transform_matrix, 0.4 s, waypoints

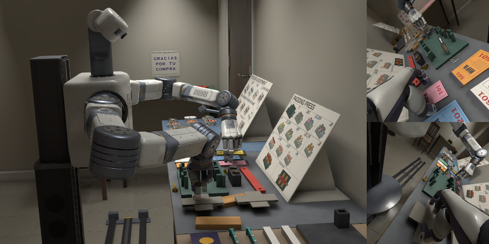R 318 -214 843, 0 0 -100, 0 100 0, 33, tips 16 13 110, 15 80 110, 6 44 75, -10 40 67, -21 39 60. L 479 193 837, 0 0 -100, 5 100 0, 58, tips 15 -10 124, 24 -83 125, 6 -84 125, -10 -40 66, -21 -39 59. Base. Camera 213 -1449 1328, 6 98 -21, 100 -7 -3
right matrix: -1.000 0.000 0.000 0.318 0.000 1.000 -0.003 -0.214 0.000 -0.003 -1.000 0.843; gripper: 0.033; thumb: 0.016 0.013 0.110; index: 0.015 0.080 0.110; middle: 0.006 0.044 0.075; ring: -0.010 0.040 0.067; little: -0.021 0.039 0.060
left matrix: -0.999 0.047 -0.002 0.479 0.047 0.999 0.000 0.193 0.002 0.000 -1.000 0.837; gripper: 0.058; thumb: 0.015 -0.010 0.124; index: 0.024 -0.083 0.125; middle: 0.006 -0.084 0.125; ring: -0.010 -0.040 0.066; little: -0.021 -0.039 0.059
base: 0.000 0.000 0.000

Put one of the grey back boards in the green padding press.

right matrix: -1.000 0.001 -0.001 0.318 0.001 1.000 0.003 -0.213 0.001 0.003 -1.000 0.825; gripper: 0.034; thumb: 0.015 0.013 0.110; middle: 0.006 0.044 0.074; ring: -0.011 0.040 0.066; little: -0.021 0.038 0.060
left matrix: -0.999 0.047 -0.002 0.479 0.047 0.999 0.000 0.193 0.002 0.000 -1.000 0.836; middle: 0.006 -0.083 0.125
